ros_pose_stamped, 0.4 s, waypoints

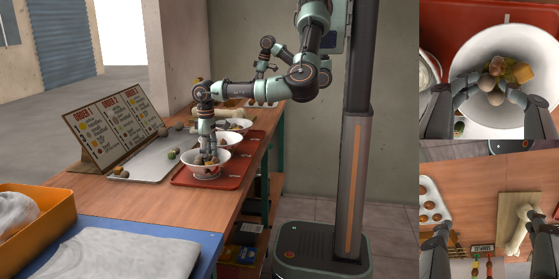R 363 -231 997, 24 0 -97, 3 100 0, 126, tips 0 -75 146, 12 74 147, -12 74 147. L 400 491 899, 0 0 -100, -1 100 0, 32, tips 0 25 145, 12 -24 146, -12 -25 146. Base. Camera 7 1610 1380, 31 -89 -33, -95 -31 -5
right_pose: {position: {x: 0.3631, y: -0.2311, z: 0.9970}, orientation: {x: 0.014, y: 0.992, z: 0.000, w: 0.122}}
right_gripper: {position: 0.1261}
right_thumb: {thumb_x: 0.0000, thumb_y: -0.0749, thumb_z: 0.1456}
right_index: {index_x: 0.0115, index_y: 0.0736, index_z: 0.1467}
right_middle: {middle_x: -0.0115, middle_y: 0.0736, middle_z: 0.1467}
left_pose: {position: {x: 0.4004, y: 0.4911, z: 0.8988}, orientation: {x: -0.007, y: 1.000, z: -0.002, w: 0.000}}
left_gripper: {position: 0.0324}
left_thumb: {thumb_x: 0.0000, thumb_y: 0.0249, thumb_z: 0.1450}
left_index: {index_x: 0.0115, index_y: -0.0245, index_z: 0.1462}
left_middle: {middle_x: -0.0115, middle_y: -0.0248, middle_z: 0.1461}
base: {forward: 0.0000, left: 0.0000, turn_left: 0.000}

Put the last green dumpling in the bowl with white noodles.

right_pose: {position: {x: 0.3632, y: -0.2316, z: 0.9969}, orientation: {x: 0.014, y: 0.992, z: 0.000, w: 0.122}}
left_pose: {position: {x: 0.4256, y: 0.4782, z: 0.9388}, orientation: {x: -0.066, y: 0.998, z: -0.006, w: 0.004}}
left_gripper: {position: 0.0377}
left_thumb: {thumb_x: 0.0000, thumb_y: 0.0289, thumb_z: 0.1450}
left_index: {index_x: 0.0115, index_y: -0.0275, index_z: 0.1462}
left_middle: {middle_x: -0.0115, middle_y: -0.0283, middle_z: 0.1462}
base: {forward: 0.0001, left: 0.0000, turn_left: 0.000}
